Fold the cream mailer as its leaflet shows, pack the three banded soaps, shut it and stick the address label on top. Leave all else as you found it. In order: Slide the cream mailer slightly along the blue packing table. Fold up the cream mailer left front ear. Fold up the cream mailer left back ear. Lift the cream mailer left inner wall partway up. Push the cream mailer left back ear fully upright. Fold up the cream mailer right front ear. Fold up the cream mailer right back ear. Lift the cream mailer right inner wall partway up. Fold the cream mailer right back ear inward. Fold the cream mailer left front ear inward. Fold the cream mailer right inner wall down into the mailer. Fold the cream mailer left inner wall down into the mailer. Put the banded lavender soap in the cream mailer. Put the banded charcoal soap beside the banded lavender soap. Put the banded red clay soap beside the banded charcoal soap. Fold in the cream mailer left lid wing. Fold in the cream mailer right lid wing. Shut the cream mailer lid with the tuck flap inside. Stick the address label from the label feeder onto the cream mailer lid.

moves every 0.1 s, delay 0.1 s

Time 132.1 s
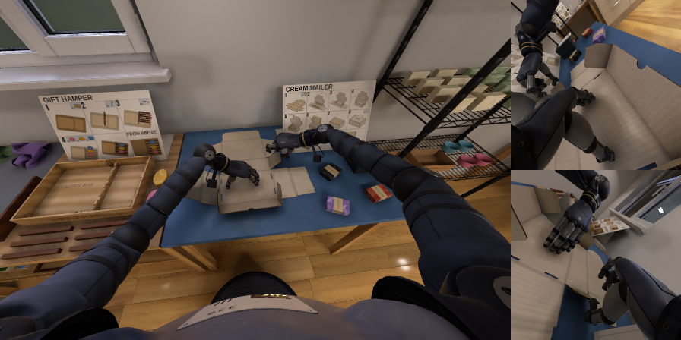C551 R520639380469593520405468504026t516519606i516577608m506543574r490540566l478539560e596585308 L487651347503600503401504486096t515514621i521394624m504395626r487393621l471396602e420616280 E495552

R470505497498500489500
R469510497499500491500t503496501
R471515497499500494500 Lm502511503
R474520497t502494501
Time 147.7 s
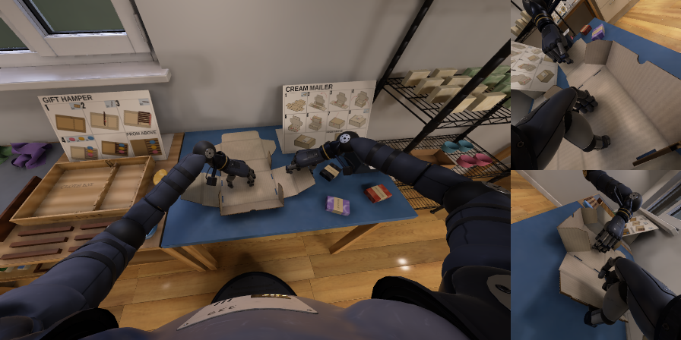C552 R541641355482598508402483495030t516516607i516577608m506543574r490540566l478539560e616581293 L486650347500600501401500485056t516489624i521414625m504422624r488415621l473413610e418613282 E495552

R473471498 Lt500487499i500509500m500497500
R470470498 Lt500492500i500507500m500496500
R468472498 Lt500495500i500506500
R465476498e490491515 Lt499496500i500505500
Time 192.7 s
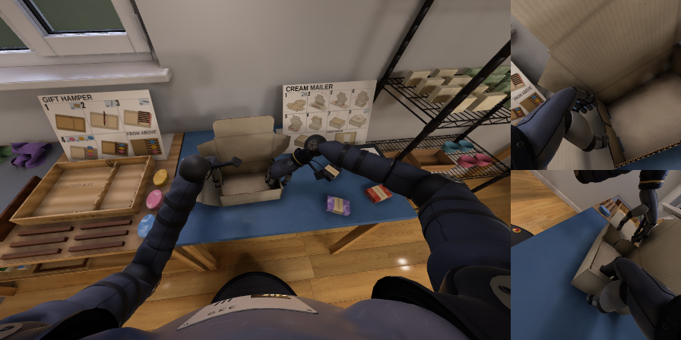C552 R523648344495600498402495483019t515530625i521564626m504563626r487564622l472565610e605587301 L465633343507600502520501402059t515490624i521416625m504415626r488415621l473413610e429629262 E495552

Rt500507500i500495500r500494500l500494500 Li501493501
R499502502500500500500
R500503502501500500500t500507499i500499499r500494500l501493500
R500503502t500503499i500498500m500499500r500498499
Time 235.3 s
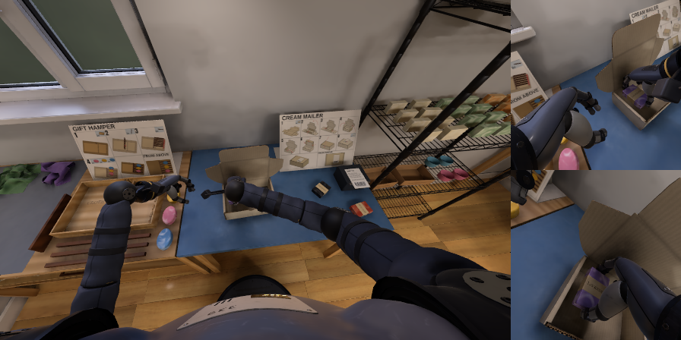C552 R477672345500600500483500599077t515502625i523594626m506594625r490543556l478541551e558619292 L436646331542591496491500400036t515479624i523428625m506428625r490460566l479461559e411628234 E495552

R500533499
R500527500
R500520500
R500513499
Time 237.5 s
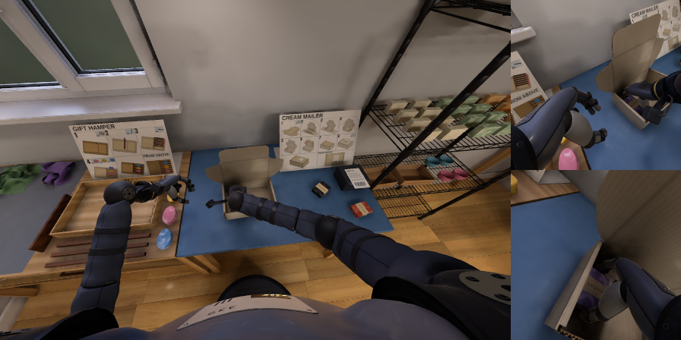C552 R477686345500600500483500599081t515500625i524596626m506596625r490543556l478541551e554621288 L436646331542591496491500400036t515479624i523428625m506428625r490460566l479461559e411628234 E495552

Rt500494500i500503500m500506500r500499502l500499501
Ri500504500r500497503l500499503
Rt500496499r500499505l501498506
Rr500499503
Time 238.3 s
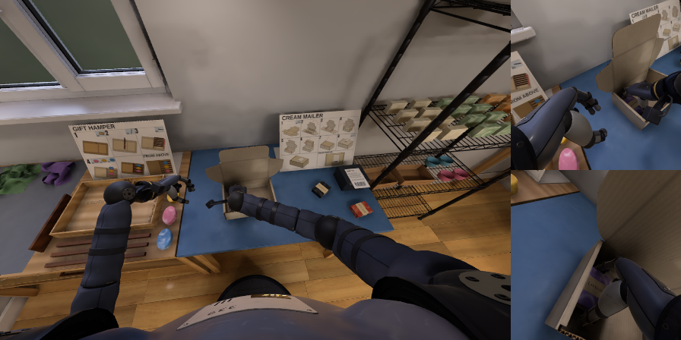C552 R477686345500600500483500599094t515492624i524602626m506601625r490540565l478539558e554621288 L436646331542591496491500400036t515479624i523428625m506428625r490460566l479461559e411628234 E495552

R500483500l501500502
R501472499t500498499i500502499m500503500
R501463496
R511457495500502499500
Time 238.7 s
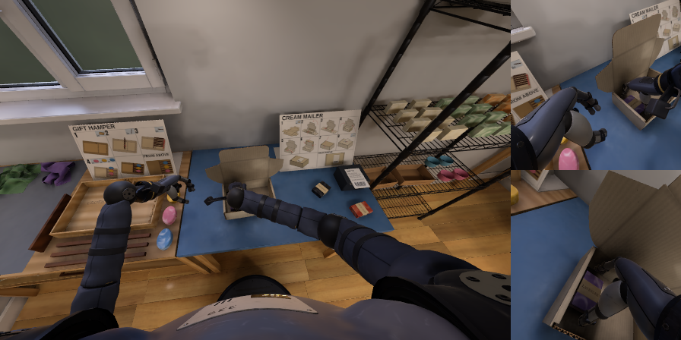C552 R477675344500600500483500599096t514491624i523600626m506604625r490540566l479539559e557620290 L436646331542591496491500400036t515479624i523428625m506428625r490460566l479461559e411628234 E495552

R528454496500506499500e526494506
R546464499500511500500e536495502
R560482503499516500500e541498494
R568495506499518500500m500499500e542499488
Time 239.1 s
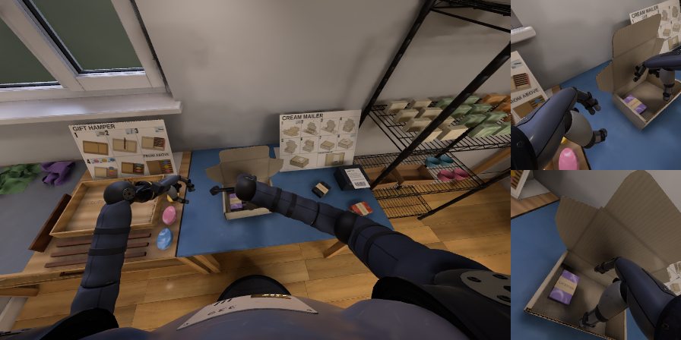C552 R491660344500600501494499600096t514490623i523599626m506604625r490540566l479539559e567619291 L436646331542590496491500400036t515479624i523428625m506428625r490460566l479461559e411628234 E495552

R569499506499518500500e542497485
R569500506500518499500e541495484
R569500506500519499500e539493484
R569500508500519499500e536491485
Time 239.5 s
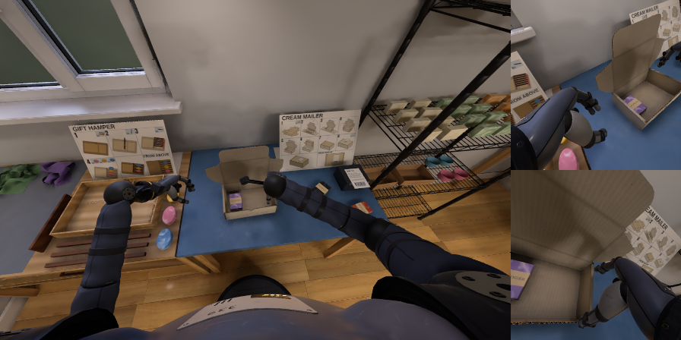C552 R524660347500600500525500597096t514491623i523599626m506604625r490540566l479539559e589617283 L436646331542591496491500400036t515479624i523428625m506428625r490460566l479461559e411628234 E495552

R568501511500519500500e533490486
R567503514500519500500e528490488
R566506518499520500500e522490491
R565507521500520499500e516490495
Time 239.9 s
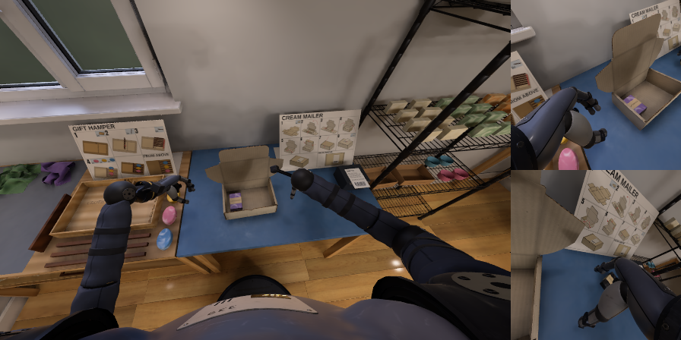C552 R553661353499600500551500586096t514491623i523599626m506604625r490540566l479539559e601612278 L436646331542591496491500400036t515479624i523428625m506428625r490460566l479461559e411628234 E495552

R564508522500520499500e513491498
R560513521500520500500e508494500
R553519519500518500500
R540525514500513499500
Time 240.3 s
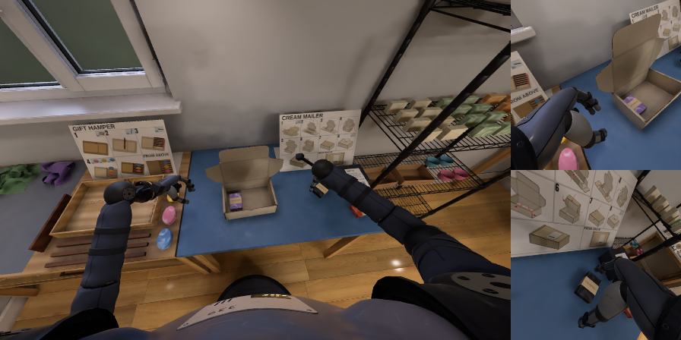C552 R578667362499600500573501568096t514491623i523599626m506603625r490540566l479539559e605610278 L436646331542591496491500400036t515479624i523428625m506428625r490460566l479461559e411628234 E495552

R522529508501507499500
R507524503
R500512500
hold
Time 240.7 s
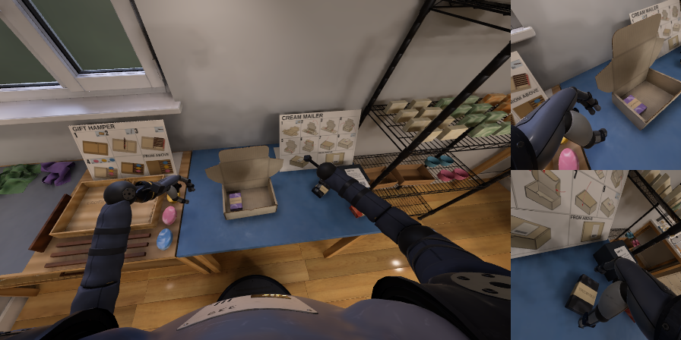C552 R584676364500600500578500563096t514491623i523599626m506603625r490540566l479539559e602612278 L436646331542591496491500400036t515479624i523428625m506428625r490460566l479461559e411628234 E495552

hold
R499509499500499500500
R498519499t501502501i500504499m500498500
R498522499
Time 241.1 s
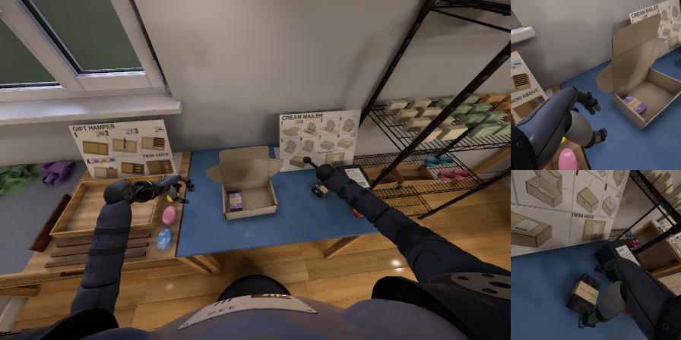C552 R584680364500600500577500564096t515491623i523600626m506603625r490540566l479539559e601613278 L436646331542591496491500400036t515479624i523428625m506428625r490460566l479461559e411628234 E495552

R499519500t500508501i500500499m500496500
R500513500500500500500t500513500i500491499m500489500
R500509499t500512500i500489500m500488500
R500504500t500503500i500490500m500494500
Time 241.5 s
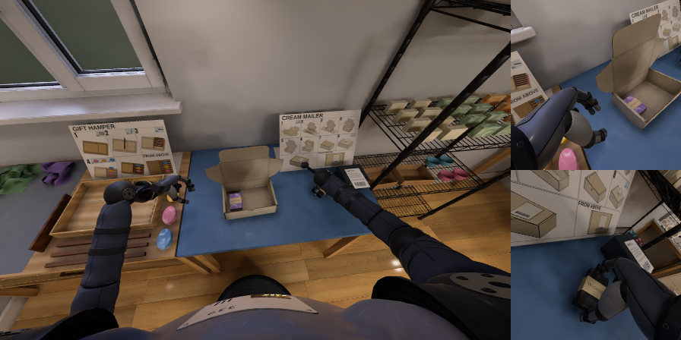C552 R584686364500600500577500564079t515501624i523595625m506595625r490540566l479539559e598615278 L436646331542591496491500400036t515479624i523428625m506428625r490460566l479461559e411628234 E495552

Rt500505501i500499501m500499500
Rt500516501i500495501m500494500r500500497l500500498
Rt501528499i500491501m500490499
Rt502529499i499487501m500487500r500500497l501500497
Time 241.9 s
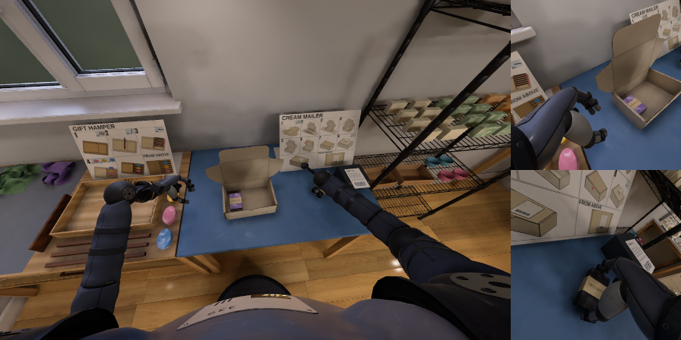C552 R583686364500600500577500564077t515502625i524594626m506594625r490540564l479539558e598615278 L436646331542591496491500400036t515479624i523428625m506428625r490460566l479461559e411628234 E495552

Rt502528498m500486499r500500497l501501497
R501498500r500500497
R501483500i499487501r500500497l500500498
R498464500r500500497l500500498e515489501
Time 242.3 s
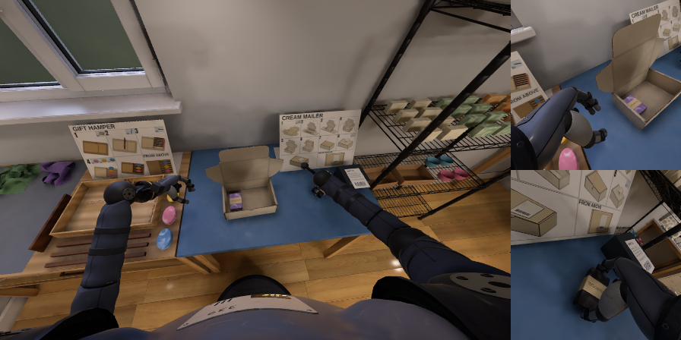C552 R584684364500600500577500564077t515503625i523594626m506594625r490540561l479540555e599614277 L436646331542591496491500400036t515479624i523428625m506428625r490460566l479461559e411628234 E495552

R488450497500498500500e516486502
R476447493500494500500r500501497l500501498e512489502
R459459489500483500500e507494500
R444476485499473500500e503498500
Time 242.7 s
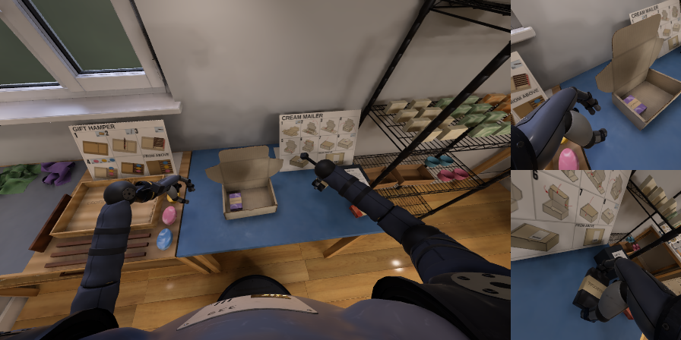C552 R574664361500600501569499572077t516503625i523594626m506594625r490541558l479540552e605610278 L436646331542591496491500400036t515479624i523428625m506428625r490460566l479461559e411628234 E495552

R436488483499471500500t501527498r499501499l500501499e497501502
R435491483500472500500
R434493484500473500500
R434494486500474501500r500501499l500501499
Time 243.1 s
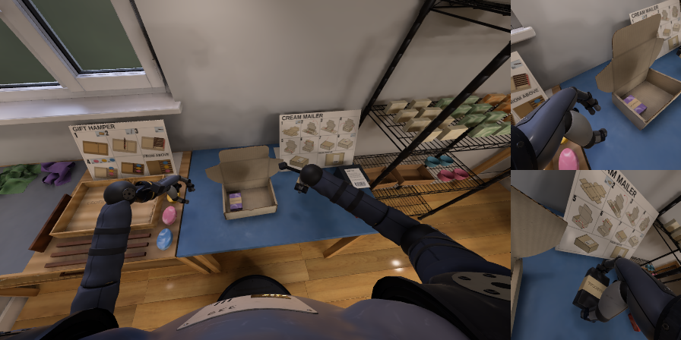C552 R547660354501600500534499594077t515503625i523594626m506594625r490542557l478541552e601612279 L436646331542591496491500400036t515479624i523428625m506428625r490460566l479461559e411628234 E495552

R434497488499478501500e475508514
R434499490499482500500e469508517
R433499492500483500500e464509518
R434500493500483501500e463508516
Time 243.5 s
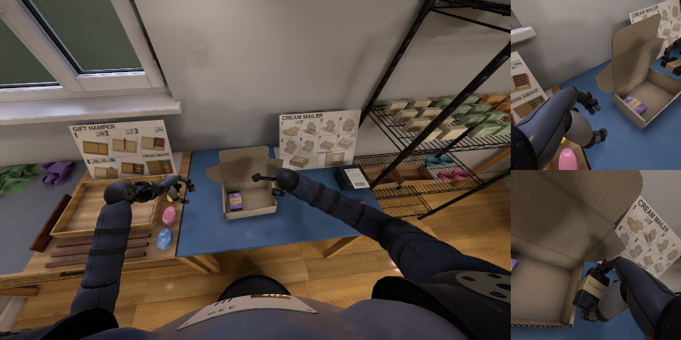C552 R518659349501600500505500600077t515503625i523594626m506594625r490542556l478542551e588615286 L436646331542591496491500400036t515479624i523428625m506428625r490460566l479461559e411628234 E495552

R438502494500483501500e464505514
R445505495500483501500e468503512
R461512498500489500500e474503507
R477517500e481505501
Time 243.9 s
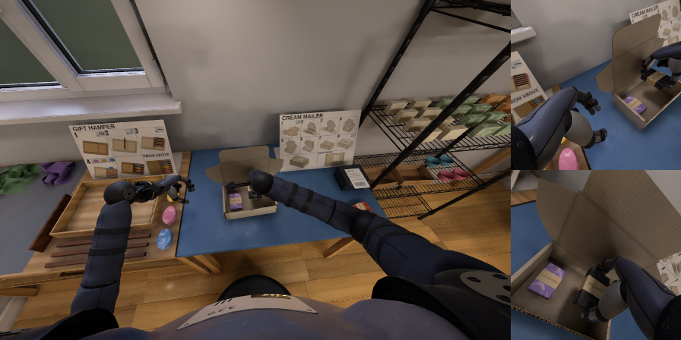C552 R496662347501600499483501599077t515503625i523594626m506594625r490542556l478542551e574617291 L436646331542591496491500400036t515479624i523428625m506428625r490460566l479461559e411628234 E495552

R490513501e491503499
hold
hold
hold
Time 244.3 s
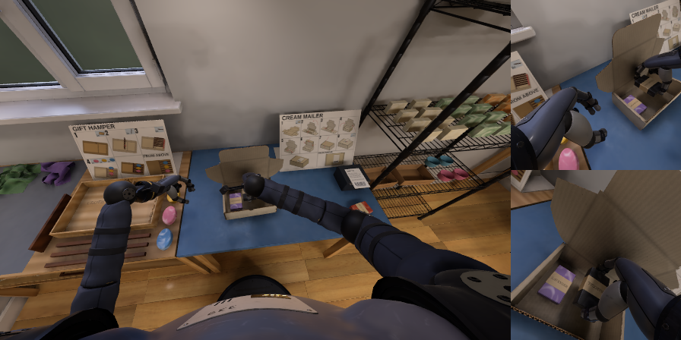C552 R493665348500600499483501598077t515503625i523594626m506594625r490542556l478542551e572618291 L436646331542591496491500400036t515479624i523428625m506428625r490460566l479461559e411628234 E495552

hold
hold
R500512500
R500525500501500500500
R500533499
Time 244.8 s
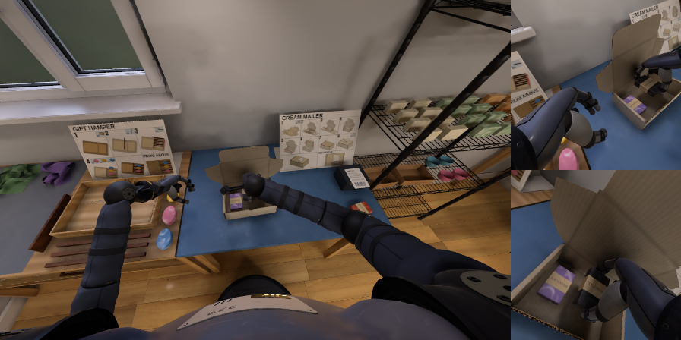C552 R493669348500600499483501599077t515503625i523594626m506594625r490542556l478542551e571619289 L436646331542591496491500400036t515479624i523428625m506428625r490460566l479461559e411628234 E495552

R500533500
R500529500
R500523500
R500515500
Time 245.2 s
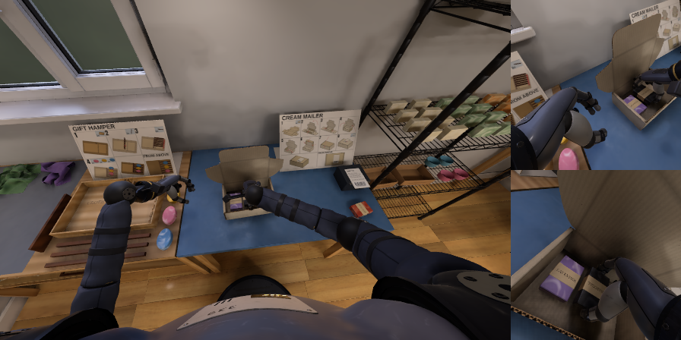C552 R493682348501600500483500598077t515503625i523594626m506594625r490542556l478542551e568622286 L436646331542591496491500400036t515479624i523428625m506428625r490460566l479461559e411628234 E495552

R500509499
R500504499
hold
hold
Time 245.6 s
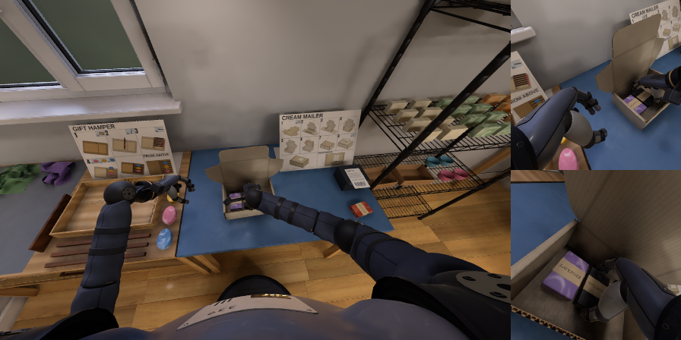C552 R493685348500600500483500598077t515502624i524595626m506594625r490542556l478542551e568622286 L436646331542591496491500400036t515479624i523428625m506428625r490460566l479461559e411628234 E495552

R500501500t500514500i500493501m500493500
Rt500499500i500499500m500499500
Rt500499500i500502500m500501500
Rt500498500i500503500m500503500
Rt500497500i500504500m500504500
Rt500491500i500504500m500507500r500499502l500499501
Rt500492500i500504500m500505500r500497503l501498505
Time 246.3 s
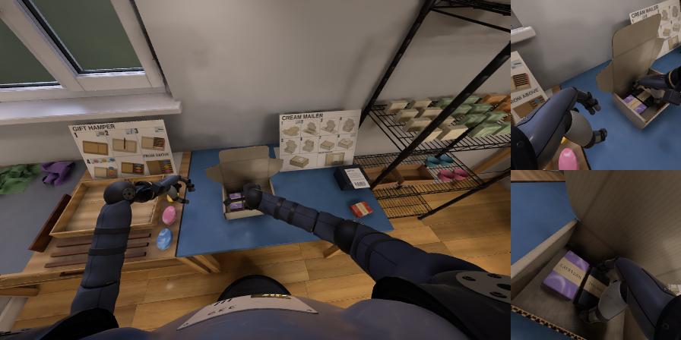C552 R493686348500600500483500598085t515499624i524599626m506598625r490542556l478542551e568622286 L436646331542591496491500400036t515479624i523428625m506428625r490460566l479461559e411628234 E495552

Ri500502500m500502500r500499506l500498503
Rr500499504l501498505
Rr500500503l500499504
Rr500500502l501499504
